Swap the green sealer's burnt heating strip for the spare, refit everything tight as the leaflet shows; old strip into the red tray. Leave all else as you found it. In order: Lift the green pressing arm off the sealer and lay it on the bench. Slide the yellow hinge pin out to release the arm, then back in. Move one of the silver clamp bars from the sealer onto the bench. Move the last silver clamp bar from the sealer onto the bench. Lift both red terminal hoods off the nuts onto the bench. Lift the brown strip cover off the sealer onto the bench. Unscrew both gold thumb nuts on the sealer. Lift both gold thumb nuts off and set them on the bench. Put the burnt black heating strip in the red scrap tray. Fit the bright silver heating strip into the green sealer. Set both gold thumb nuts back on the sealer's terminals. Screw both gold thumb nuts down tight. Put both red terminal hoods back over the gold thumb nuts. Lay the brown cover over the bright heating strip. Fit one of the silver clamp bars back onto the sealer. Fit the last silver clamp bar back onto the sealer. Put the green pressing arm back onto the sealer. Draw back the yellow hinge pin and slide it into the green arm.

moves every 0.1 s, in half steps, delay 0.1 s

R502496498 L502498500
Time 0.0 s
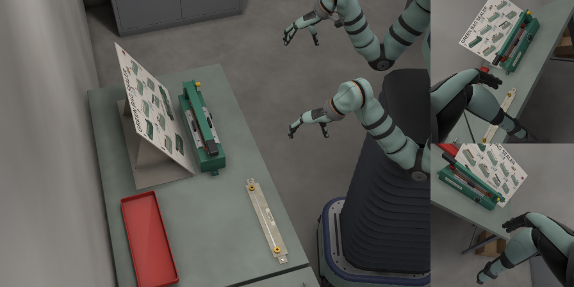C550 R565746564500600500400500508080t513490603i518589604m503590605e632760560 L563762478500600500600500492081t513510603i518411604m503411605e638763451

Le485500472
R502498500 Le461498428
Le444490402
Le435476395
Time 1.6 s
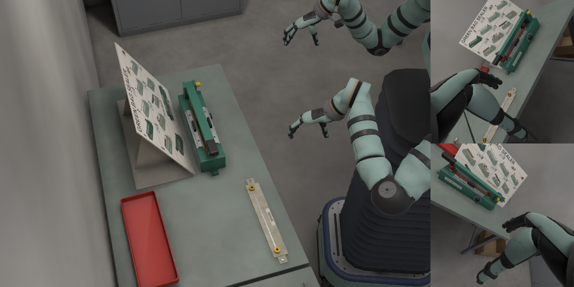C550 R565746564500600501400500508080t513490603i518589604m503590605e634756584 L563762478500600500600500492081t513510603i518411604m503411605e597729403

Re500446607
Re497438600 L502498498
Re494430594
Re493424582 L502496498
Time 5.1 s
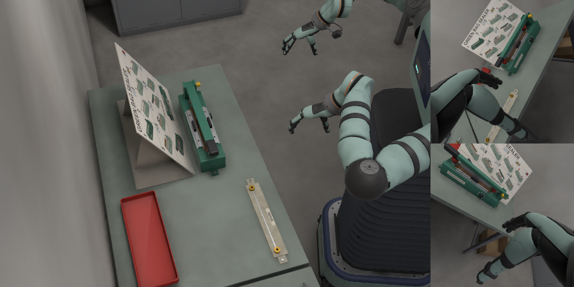C550 R565759564500600500400500508080t513490603i518589604m503590605e624726628 L563759478501600500600499492081t513510603i518411604m503410605e578713402

R502538498e489522507 L502538498e486524502
R502538498e489522507 L502536500e485524504
R502536498e491520507 L504536501e485522504
R502532498e491522505 L504532499e485524504
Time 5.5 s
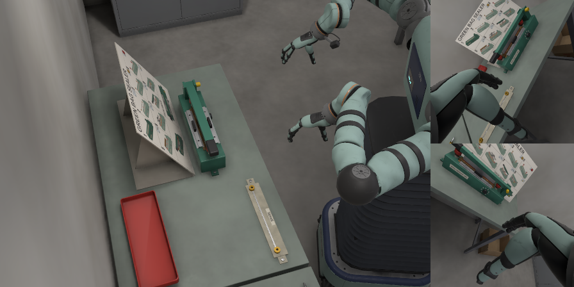C550 R565768564500600500400500508080t513490603i518589604m503590605e622731629 L563768478501600500600499492081t513510603i518411604m503410605e575718403

R504522499e488570498 L504524499e486570502
R504510499e486620484 L504512501e489630507
Re490598481 L502502498500500502500e499614508
R502496500 Le503554504
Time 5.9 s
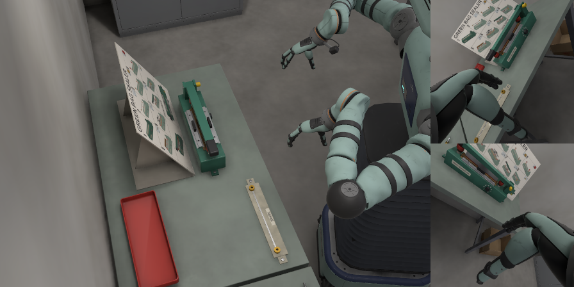C550 R565772564500600499400500508080t513490603i518589604m503590605e620745628 L563772478501600500600499492081t513510603i518411604m503410605e573733403

L504498499
hold
hold
B501499501
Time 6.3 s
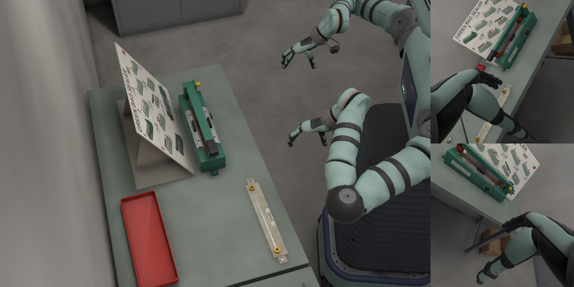C550 R565771564500600500400500508080t513490603i518589604m503590605e619749627 L563771478500600500600500492081t513510603i518411604m503410605e573739404

B506493507
B514485516
B523476524
B530469531
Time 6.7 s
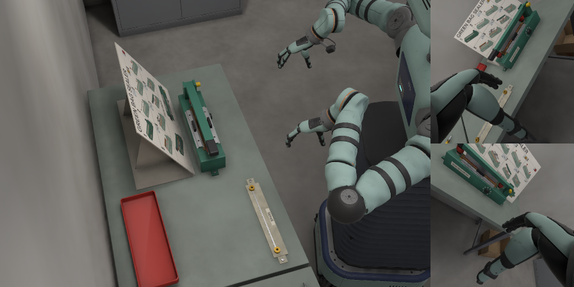C550 R558771565500600500400500504080t513490603i518589604m503590605e608749632 L560771479500600500600500496081t513510603i518411604m503410605e572739407

B536463538
B540459543
B543456546
B545455547
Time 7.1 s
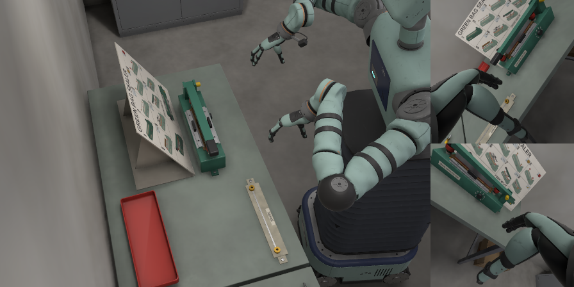C550 R536771571500600500400500493080t513490603i518589604m503590605e585749640 L547771486500600500600500507081t513510603i518411604m503410605e570739412

B544456547
B541458544
B537462540
B532468534
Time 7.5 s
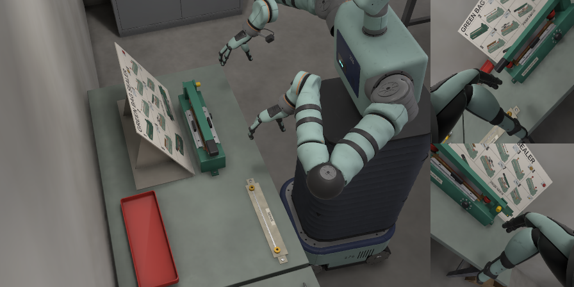C550 R509772573500600500402500479080t513490603i518589604m503590605e548749648 L532772490500600499598500521081t513510603i518411604m503410605e565739421

B525475526
B517482518
B508491510
hold
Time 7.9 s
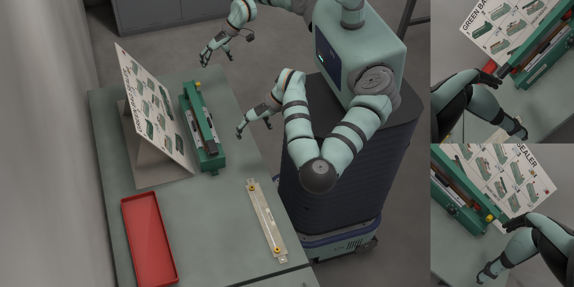C550 R495772572501600500404501471080t513490603i518589604m503590605e523749650 L524772491500600500596500529081t513510603i518411604m503410605e561739425

hold
hold
hold
hold
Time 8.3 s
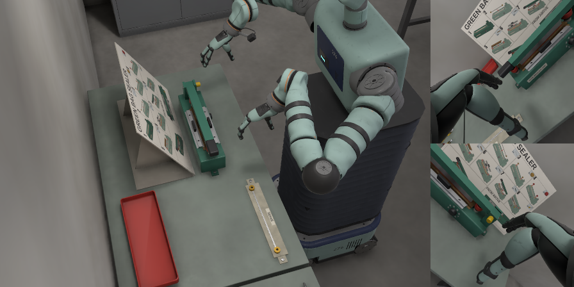C550 R496771572500600500404500471080t513490603i518589604m503590605e524749650 L525771490500600500596500529081t513510603i518411604m503410605e561739425

hold
hold
hold
hold
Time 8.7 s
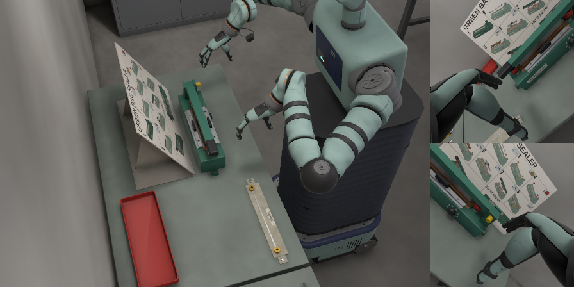C550 R496771572500600500404500471080t513490603i518589604m503590605e524749650 L525771491500600500596500528081t513510603i518411604m503410605e561739425

Ri499500500m500493500
Ri497500500m500474495
Ri496500500m501455478
Ri496500500m502456461
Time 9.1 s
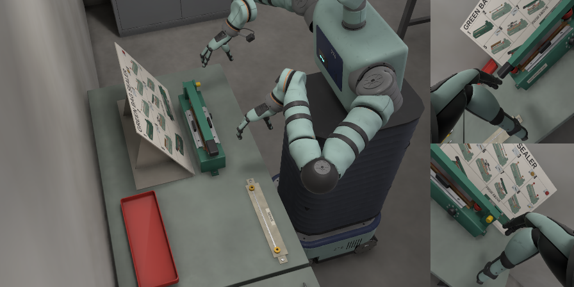C550 R496771572500600500404500471074t513490603i515589604m504563600e524749650 L525771491500600500596500528081t513510603i518411604m503410605e561739425

Rm501474463
Rm500492481
Rm501498492
hold
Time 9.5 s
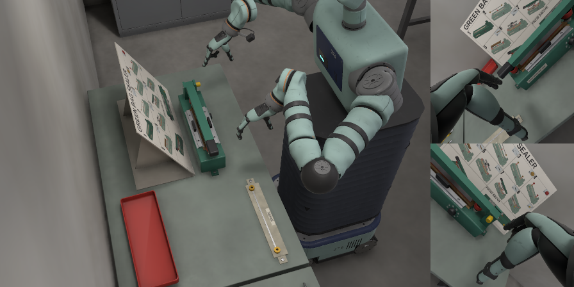C550 R496771572500600500404500471060t513489603i513588604m505537565e524749650 L525771491500600500596500528081t513510603i518411604m503410605e561739425

R500498498500496502500t500503501i500497501 L498498502t500497501i500503501m500503500
R495500493503480504500t500508501i500491501 L484498512t500492501i500509501m500509500
R490502487505460509500t500511501i500488501 L467500524t500488501i500511501m500512500
R480504481506440513500t500512501i500490500e519558492 L445502535t500488500i500512500m500512500
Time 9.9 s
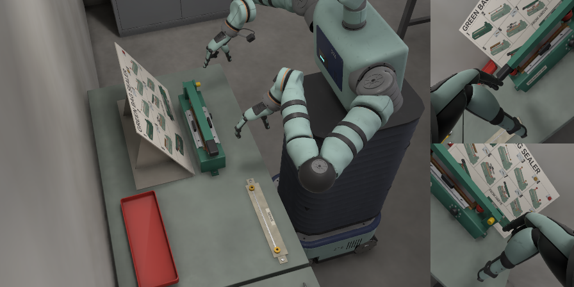C550 R495772571498600502408499461052t513495604i513581606m506536563e524751650 L522772493500600500596500528076t513505605i518417606m503416605e560739426

R477508479508426517500t500511500e522564487 L432504544t500489500i500510500m500512500
R475508477510420519500t500511500i500494499e516554484 L425504549t500489500i500511500m500511500
R475508477510418519500t500511500i500490500e509542479 L425504551t500491500i500506500m500504500
R475508477510418519500t500510500i500489500e499532476 L425504549t502471494i500518497m500510498
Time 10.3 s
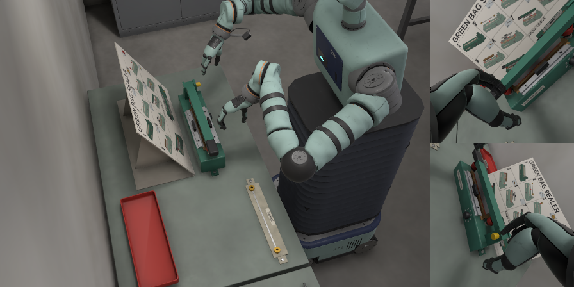C550 R489774566484599503443493418033t513508605i513571606m506536563e528762648 L506773502501600499596499529048t513491605i518431606m504430605e550743437

R477508477510418519500t500505499i500494499m500500499e488522470 L425504549t500498500i500502500m500503500
R475506477510420519500t502527493i503474493m500500498e480514467 L427506547t501482496i500512498m500509499
R477508479508426517500t499500500i500498500m499500500e474508464 L432512544t499512502i500493501m500498501
R482518484506440513500t500507499i500492499m499500500e482510467 L447528534
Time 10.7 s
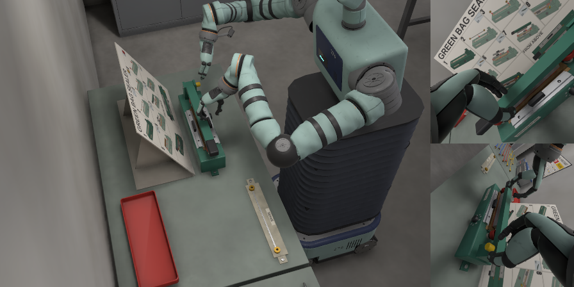C550 R481776560470595494508497400004t514527602i515550603m505536562e525768640 L487776514501600499596499529023t514475603i518441604m504437605e540748455

R489526489505458511500t499490502i498511502m500500501e491516473 L465542524
R497530494503478506500i499507501 L485540510
R502532496 L498532502502502502500
R504518499 L502516500
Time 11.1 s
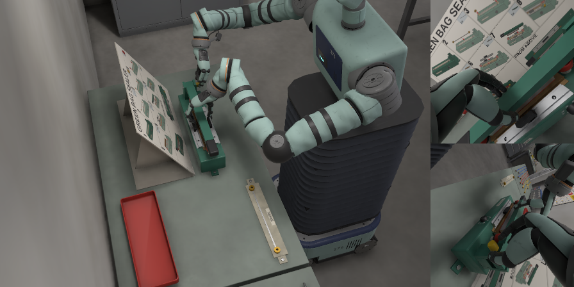C550 R479784558468594490529499404018t513518604i513561605m505536562e525771636 L482785518501600500596500528042t513488605i518434605m503434605e540754459

L504504499
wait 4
R502496498
L502496498
R502496498
hold
L504496499
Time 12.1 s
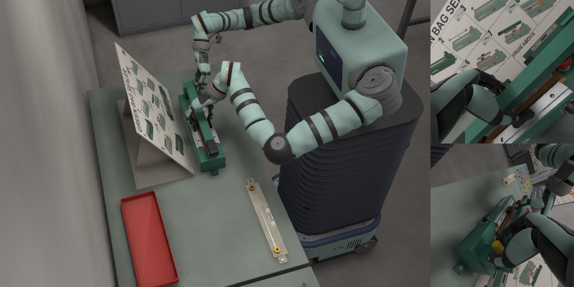C550 R479784559468594490528500404019t512517604i513561605m505536563e525772636 L482785518500600500596500528042t513488605i518434605m503434605e541754459

Rt500501500 Lt500498500i500501500m500501500
R502496498t500505500i500495500 Lt500493500i500505500m500505500
R500496498500500502500 L502496498t500494500
Rt500505500i500495500 Lt500495500i500505500m500505500
R500498498t500504500i500495500 L504496499t500495500i500505500m500505500
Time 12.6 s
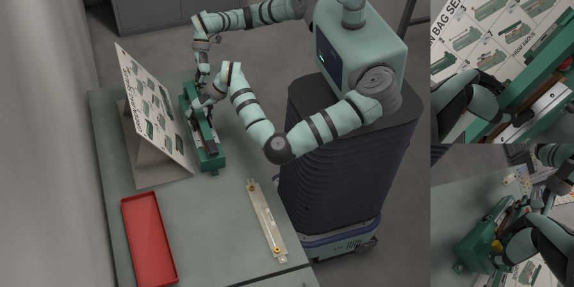C550 R479784558467594490528500404012t513522604i513557605m505536563e525772636 L482785517500600500596500528031t513482605i518438605m504438605e541754459

Rt500504500i500495500 L504496499500498502500t500495500i500505500m500505500
Ri500495500 Lt500495500i500505500m500505500
Rt500503500i500495500 L502498498500500500500t500499500i500501500m500501500
Rt500504500i501494500 Lt500492498i500505499m500502499
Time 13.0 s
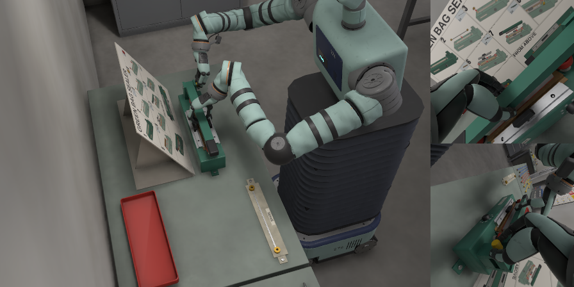C550 R479785558467594490528500404007t513525604i513552606m505536563e525772636 L482785517499600500596501529025t513480605i518442606m504442606e541754459

Rt500501500i500498500 Lt501485495i500509497m500504498
Rt501507498i502492497m500500499 Lt502481494i499511497m500506498
Rt501514495i502486494m500500497 Lm500506498
Rt502517494i503483493 Li499512497m500507498
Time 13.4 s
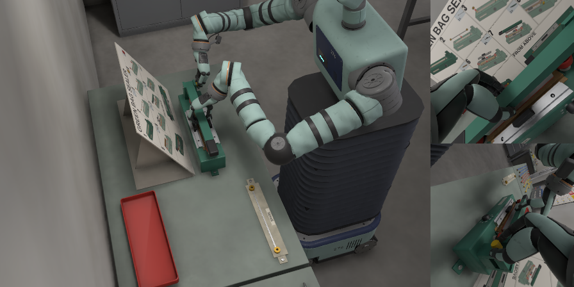C550 R479784558467594490528500404005t513526604i514550606m505536562e525772636 L482785517500600500596500528023t513478604i518443605m503442605e541754459

R512496502m500500497
R526496505t502517494i503483493m500500497
R533496508
R535496511502500500500m500500497
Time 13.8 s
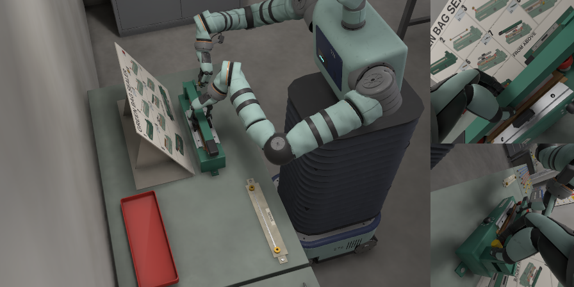C550 R483784560467594490528500404004t513527604i513549605m505537558e527772639 L482785517500600500596500528023t513478604i517443605m503442605e541754459

R533496508
R531498506e517508510
R524498505m500500498
hold
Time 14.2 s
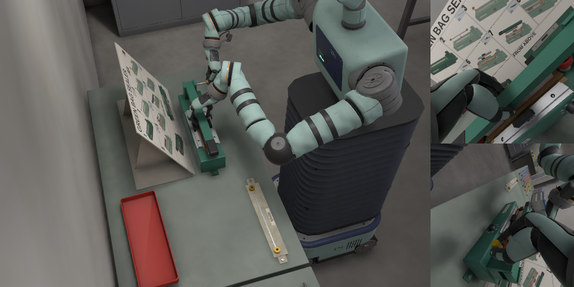C550 R489785561467594491528500404003t513527604i513549605m506537556e530773641 L482785517500600500596500528023t513478604i517443605m503442605e541754459

hold
Rm500501498
Lt502474491i500516495m500509497
L504494499t503471489i500519494m500510497
L504484499t503471488i500519493m501511496
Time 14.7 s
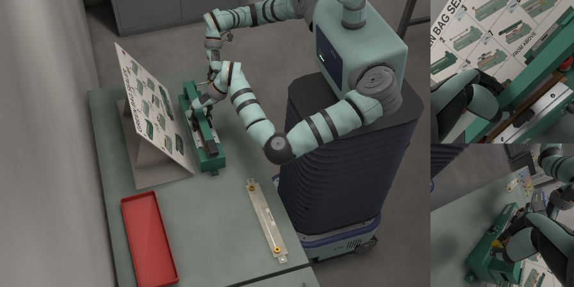C550 R489785561467594491528500404004t513527604i513549605m506538553e531773642 L482785517500600500596500528022t513478604i518443605m503443605e541754459

L502474500t503471488m501511496
L502470500
L504468499
L504468499
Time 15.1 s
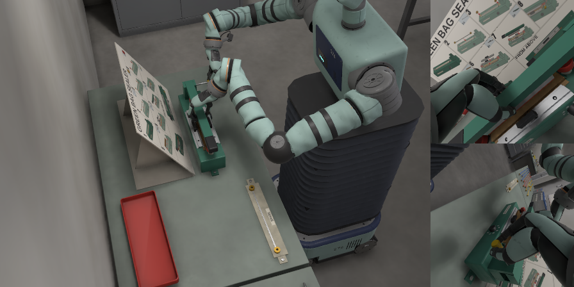C550 R489785561467594491528500404004t513527604i513549605m506538553e531773642 L482782517500600500596500528022t513477604i519443605m504443605e540752459

L504472499
L502482498
L502490498
hold
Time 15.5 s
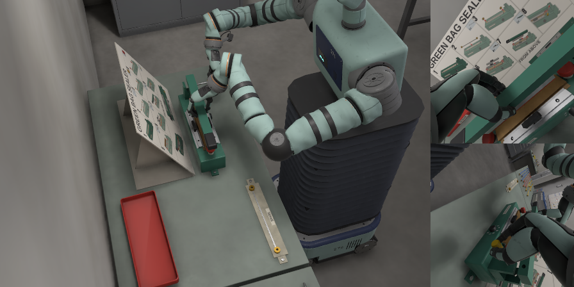C550 R489785561467594491528500404004t513527604i513549605m506538553e531773642 L482777517500600500596500528022t513478605i519443605m504442605e539750459

hold
Lt505471488i498516495
hold
hold
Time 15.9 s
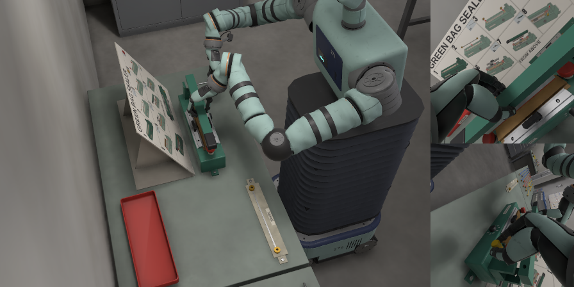C550 R489785561467594491528500404004t513527604i513549605m506538553e531773642 L482777517500600500596500528022t513478605i519443605m504442605e539750459

Lt503472488
Lt501472488
Lt500472488i499517494
hold
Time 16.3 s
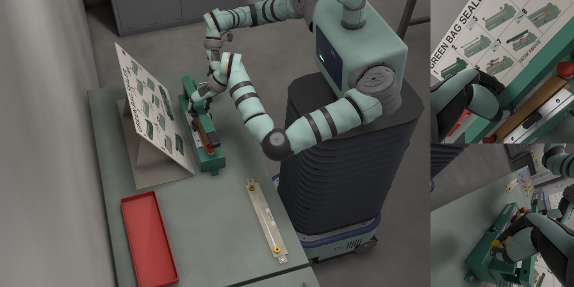C550 R489785561467594491528500404004t513527604i513549605m506538553e531773642 L482777517500600500596500528022t515477604i518442606m504443605e539750459

hold
hold
R500494498 L504470499
R496494498 L505446493
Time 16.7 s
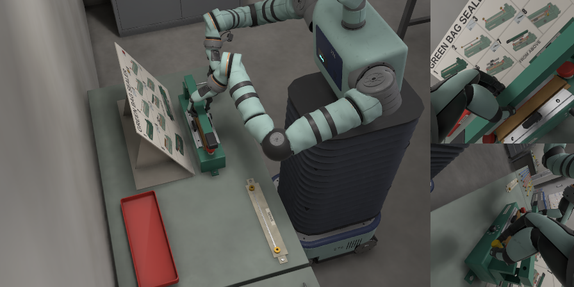C550 R489785561467594491528500404004t513527604i513549605m506538553e531773642 L482777517500600500596500528022t513477604i519443606m504442605e539750459

R489496494 L512444471
R481496491 L519454444
R475496489 L522480420
R475496489 L526506407e546526427
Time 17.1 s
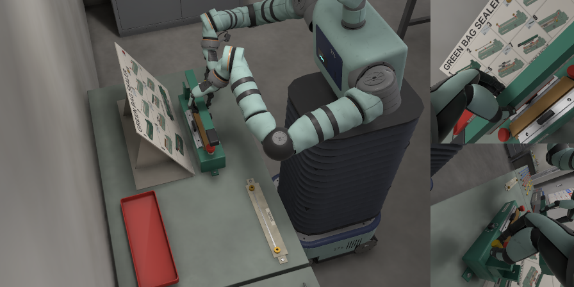C550 R485784560467594491528500404004t513527604i513549605m506538553e528772639 L485767509499600500596501528022t513477604i519443606m504442605e542744449

R477496491 L529516399
R479496493 L531518399500500500500
R488496496 L531518399
R500496498 L531518399
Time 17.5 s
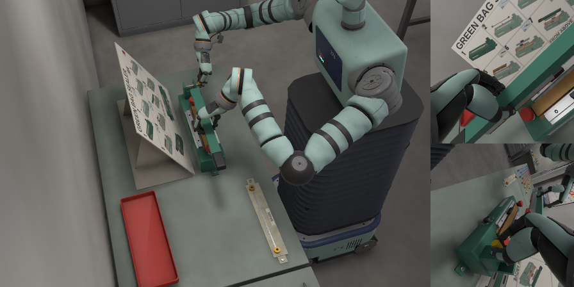C550 R480784559467594491528500404004t513527604i513549605m506538553e525772637 L491771487499600500596501528022t513477604i519443606m504442605e556750432

L531516399
L529518399500500502500
L529518399
L529518399e582510462
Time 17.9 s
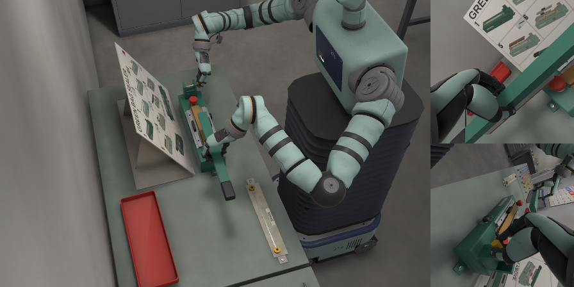C550 R480784558467594491528500404004t513527604i513549605m506538553e525772637 L496776467499600501596501528022t513477604i519443606m504442605e570752422

L529518401
L529520401
L528530407
L527546419
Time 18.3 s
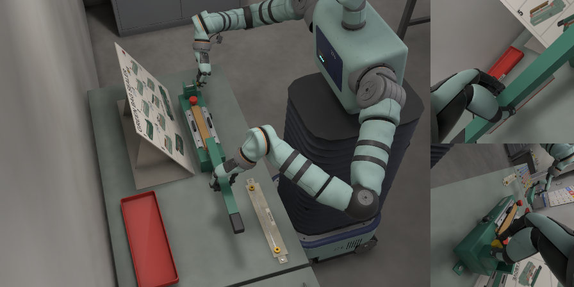C550 R480784558467594491528500404004t513527604i513549605m506538553e525772637 L502781445498600501596501528022t512477604i519443606m504442605e589753414

L517566444
L510578471
L506566489
L502546500
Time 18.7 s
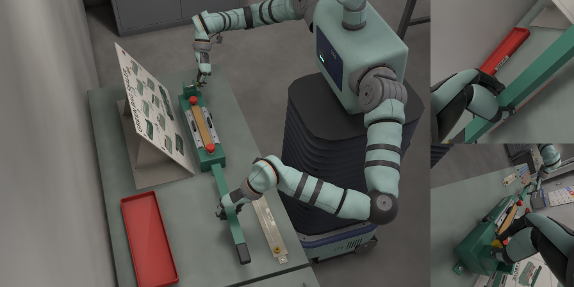C550 R480784558467594491528501404004t513527604i513549605m506538553e525772637 L506798431499600501596501528022t512477604i519443606m504442606e600759414

L501520504
hold
L502494502
hold
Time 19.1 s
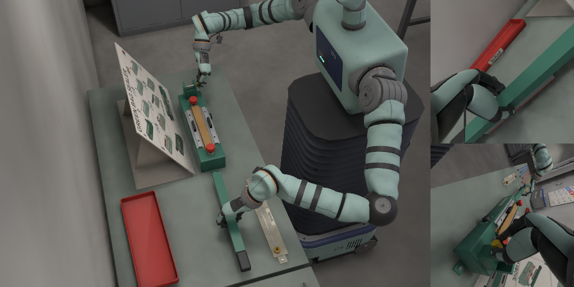C550 R480784558467594491528501404004t513527604i513549605m506538553e525772637 L506803431499600500596501528022t512477604i519443606m504442606e600761415

L502494502
hold
R501498504 L501494504
hold
L501494504
hold
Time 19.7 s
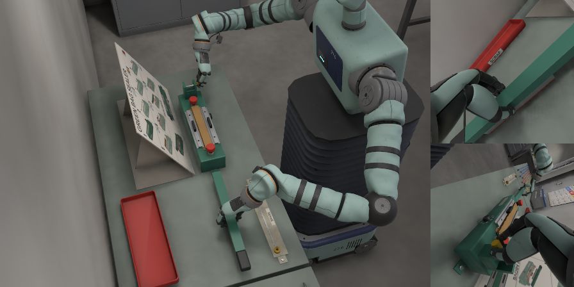C550 R480784559467594491528501404004t513527604i513549605m506538553e525772637 L506803431499600500596501528022t512477604i519443606m504442606e600761415

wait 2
Rt501509497i501492497 L502496500t502485496i499509498m500506498
Rt499500500i500499500 Lt499500500i500501500m500501500
Rt500499500i500501500 L502496502t500501500i500499500m500499500
R502494502t500498500i500501500 L502492502t500501500i500498500m500498500
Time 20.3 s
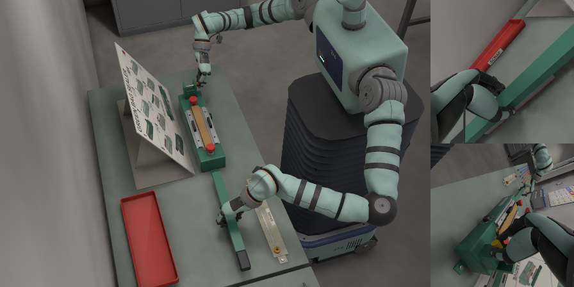C550 R480784559467594491528501404006t513526604i513551606m506538553e525772637 L506803431499600500596501528025t512479605i519442606m504441606e600761415

R502480502t500498500i500502500 L502472502t500501500i500498500m500498500
R502466502t500498500i500502500 L502454502t500502500i500497500m500497500
R510460501t500492500i500509500m500499503 L499452510t500507500i500495500m500495500
R518462500t500493500m500498504e492484503 L498460518t501506500i499496500m500497500
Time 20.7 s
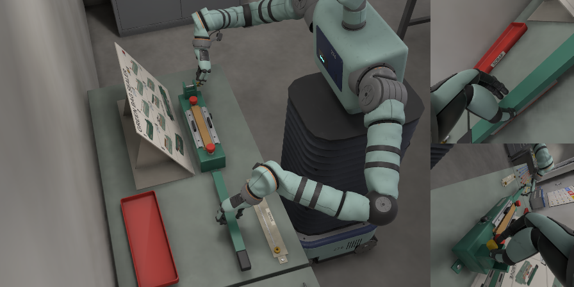C550 R480780559467594491528501404009t513523604i513553606m506538553e523768638 L506796432498600500596501528029t512481605i519439606m504439606e599758414

R524474501m500498506 L498476512t501503500
R526488501m500500505
R518496502m500501505 L502496502
hold
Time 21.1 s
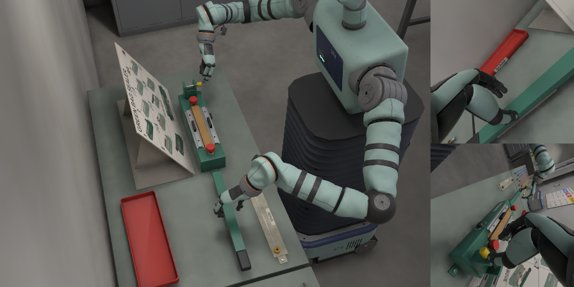C550 R484776559467594491528501404018t512517604i513561606m506536559e523767639 L505793434499600500596501528037t513485605i518436606m504436606e598756414

hold
hold
Rt500499500i500502500m500500501
Rt500494501i500509501m499501510
Rt500484502i502519501m498511529
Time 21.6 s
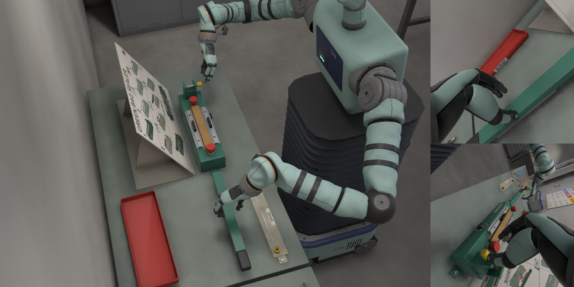C550 R485776559467594491528501404020t512517604i513562606m506537562e524767640 L505793434499600500596501528036t513485605i518436606m504436606e598756414

Rt500477500i504524499m498535540
Rt501479498i504519498m499546533
Rm500538516
Rt500493498m500524502
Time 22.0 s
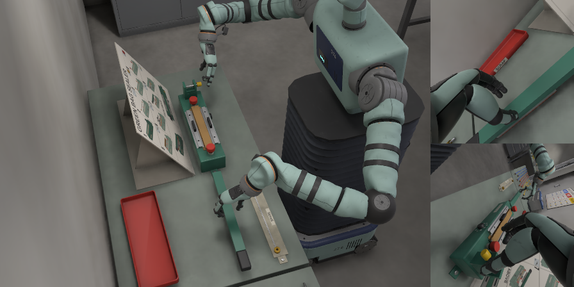C550 R485776559467594491528501404073t513494605i517587605m503572605e524767640 L505793434499600500596501528036t513485605i518436606m504436606e598756414

Rt500497499i501502499m500512499
hold
R503498494498506500500t500506501i500495500m500494499 L501494504t500494500i500507500m500506500
R504500484497518496500t500511501i500490500m500489500 L502492512
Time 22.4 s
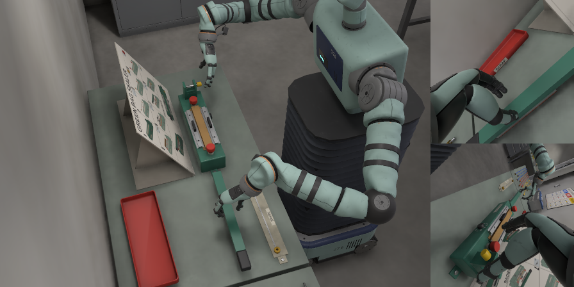C550 R485776559467594491528501404080t513490603i518586605m503589605e524767640 L505793434499600500596501528036t513485605i518436606m504436606e598756414

R503502474497530494500t500515501m500488500 L501490520t500494500m500506500
R505504464495540491500t500513500i500495498m500488500 L501488520t500492499i500506499m500503499
R505506458493546491500t500512500i500493499m500488500e490520468 L501486524t500498500i500501500
R506506454493550491500t500513500i500489500m500488500e489522460 L502484533
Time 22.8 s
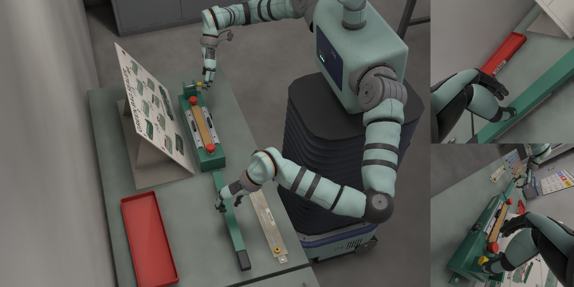C550 R485777553470595495507497400059t513504605i517576605m503576605e522768637 L505791437498600500596501528023t513478605i518443606m504443606e596756414

R506508452493552489500t500513500i500487500m500488500e486516456 L503482539
R508506453491554489500t500511500i500488500m500489500e484514454 L503482539
R508506455491554489500t500505500i500495500m500495500e483514447 L501482540
R506506454494554487500t500503500i500495500m500496500e481512441 L501480540
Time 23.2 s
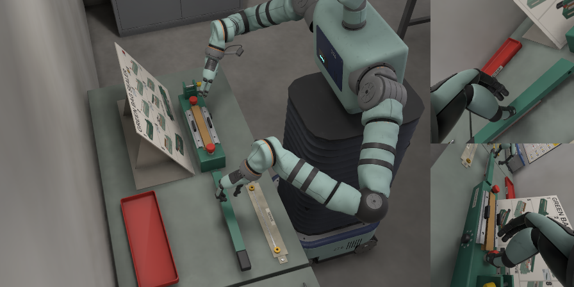C550 R486779543477597501467493406031t513518605i517562605m504561605e519771627 L505788445498600500596501528021t513477605i518444606m504443605e593757415

R506508452494554487500t500500499i500499500m500499500e484512435 L501480540
R506508452491554489500t500506498i500495499m500497499e487512432 L503480543
R506506454491554489500t500501500i500499500m500499500e489512430 L503480541500500498500
R506506456493552489500t500507499i500495499m500498499e493510427 L501482538
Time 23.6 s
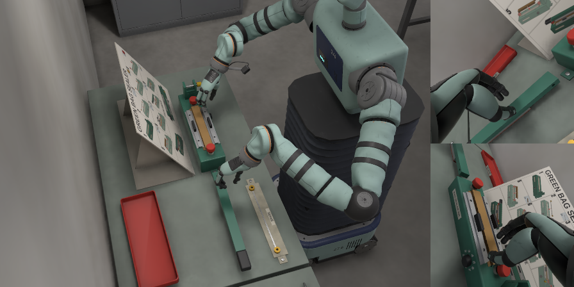C550 R487782533488599503432494427024t513521604i517558605m504558605e516774613 L505785454498600500596501528022t513477605i518443606m504443605e587756416

R505508458493550491500t501512497i500492498m500496499 L501482536
R505510462493544491500t500499500i501500500m500499500 L502482534
R506514471495536491500t500495501m500501501 L502484533
R505518478497528496500 L503488525
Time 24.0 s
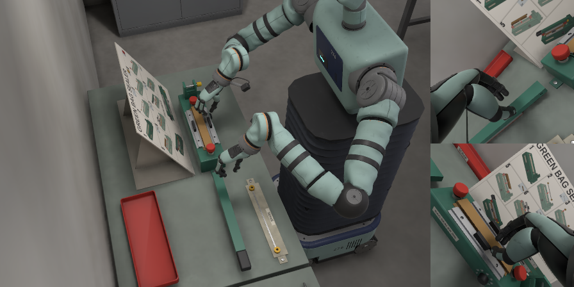C550 R488785522498600501408498461013t513528603i518553604m504555604e516777595 L505781463499600500596501528022t513477605i518443606m504443605e580755419

R504522486496518498500 L502490518
R503526494 L502490516
R502522500 L502492512
R501508504500500500500 L501494508
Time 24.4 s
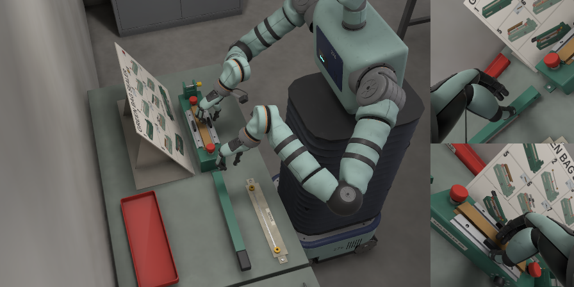C550 R489791519500600500404500471021t513522604i518556605m504556605e518779594 L505779466499600500596501528022t513477605i518443606m504443605e577755420

hold
hold
hold
R502498500t500504501i499496501m500495500
hold
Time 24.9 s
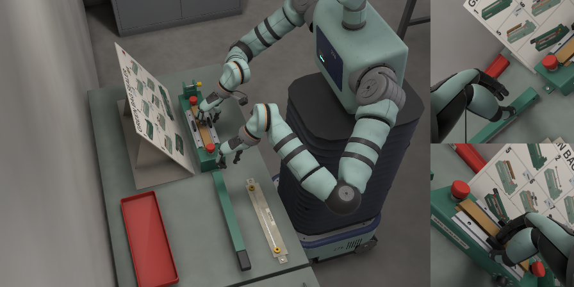C550 R489791519500600500404500472021t513522604i518556605m504556605e518779594 L505779467499600500596501528022t513477605i518443606m504443605e577755420

Rt500504500i500495500m500495500
Rt500506500i500493500m500495500
Rt500506500i500493500m500495500
Ri500494500m500494500
